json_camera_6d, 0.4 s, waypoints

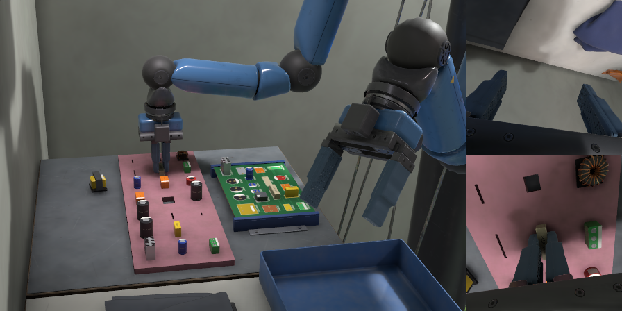R -167 23 1579, -3 91 41, 98 -6 20, 11. L 131 58 825, -45 87 -19, 61 15 -78, 94. Base. Camera 700, 3 -91 -41
{"right": {"position": [-0.167, 0.023, 1.579], "rotation": [-0.206, -0.405, 0.891, 0.978, -0.057, 0.200], "gripper": 0.011}, "left": {"position": [0.131, 0.058, 0.825], "rotation": [0.652, 0.469, 0.596, 0.607, 0.149, -0.781], "gripper": 0.094}, "base": [0.000, 0.000, 0.000]}

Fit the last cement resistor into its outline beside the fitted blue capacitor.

{"right": {"position": [-0.132, -0.012, 1.554], "rotation": [-0.206, -0.405, 0.891, 0.978, -0.057, 0.200], "gripper": 0.009}, "left": {"position": [0.131, 0.058, 0.825], "rotation": [0.651, 0.469, 0.597, 0.607, 0.151, -0.780], "gripper": 0.094}, "base": [-0.001, 0.000, 0.000]}
